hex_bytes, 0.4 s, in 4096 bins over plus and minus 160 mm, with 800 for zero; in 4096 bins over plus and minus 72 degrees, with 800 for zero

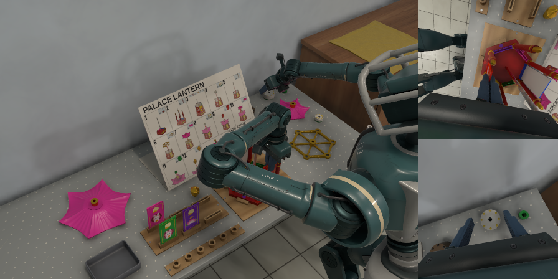R 268 1134 1532, -29 81 51, 88 1 48, 66. L 205 1036 994, 0 100 0, -58 0 81, 2. Base. Camera 1175, 1 68 73, 100 -2 0

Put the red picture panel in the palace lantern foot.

80080080080080080065D8078098A9800800800FFF800800800
